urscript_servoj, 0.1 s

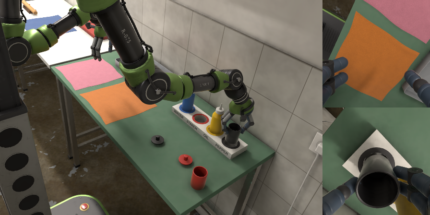R joints 5 19 63 -28 -51 -134, 628 -309 99, 0 0 -100, -77 64 0, 44, tips 0 -30 145, 12 31 146, -12 31 147. L joints 11 -19 126 -9 -69 -166, 392 300 222, 0 0 -100, 91 42 0, 77, tips 0 48 146, 12 -47 147, -12 -47 147. Torso joints 804. Base. Camera -190 -802 845, 53 61 -59, 79 -61 8
servoj([0.0868, 0.3377, 1.1036, -0.4899, -0.8975, -2.3329]) # right
rq_move(167) # right
set_thumb([0.000, -0.030, 0.145]) # right
set_index([0.012, 0.031, 0.146]) # right
set_middle([-0.012, 0.031, 0.147]) # right
servoj([0.1993, -0.3304, 2.2057, -0.1605, -1.1962, -2.8986]) # left
rq_move(98) # left
set_thumb([0.000, 0.048, 0.146]) # left
set_index([0.012, -0.047, 0.147]) # left
set_middle([-0.012, -0.047, 0.147]) # left
set_torso([0.804])
set_base([0.000, 0.000, 0.0000])

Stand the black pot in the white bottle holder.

servoj([0.0883, 0.3449, 1.0853, -0.4936, -0.8866, -2.3271]) # right
rq_move(196) # right
set_thumb([0.000, -0.016, 0.141]) # right
set_index([0.012, 0.018, 0.143]) # right
set_middle([-0.012, 0.018, 0.144]) # right
rq_move(97) # left
set_base([0.000, 0.000, 0.0001])
